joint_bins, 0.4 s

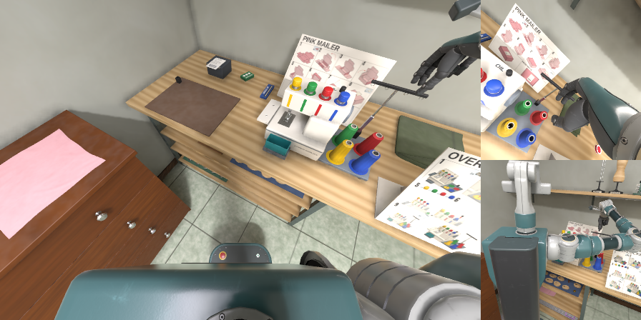R joints 102 83 -80 95 71 -81 35, 517 -492 354, 1 0 -100, 90 -43 1, 32, tips 15 23 125, 24 70 126, 6 70 126, -10 40 66, -21 39 60. Torso joints 714. Base. Head 0 59. Camera 120 -6 620, 52 0 -86, 0 -100 0

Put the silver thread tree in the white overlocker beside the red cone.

done
